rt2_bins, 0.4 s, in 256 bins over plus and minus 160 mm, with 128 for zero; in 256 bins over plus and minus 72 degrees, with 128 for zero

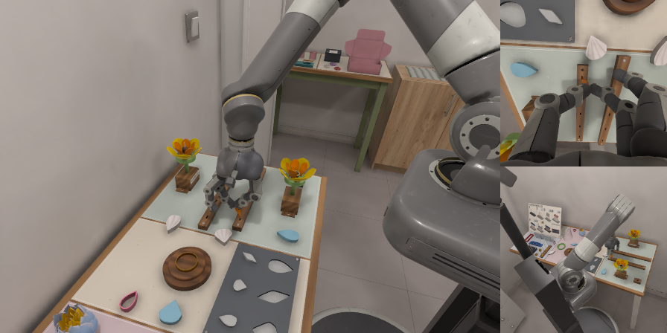R 499 124 76, 0 0 -100, 93 37 0, 0, tips 0 1 170, 30 60 178, 0 20 177, -30 60 178. Camera 138 591 602, 48 -67 -57, -80 -60 5

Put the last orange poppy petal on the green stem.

0 116 108 179 128 128 160 255 128 128 128 128 128 128 128 128 128 128 128 128
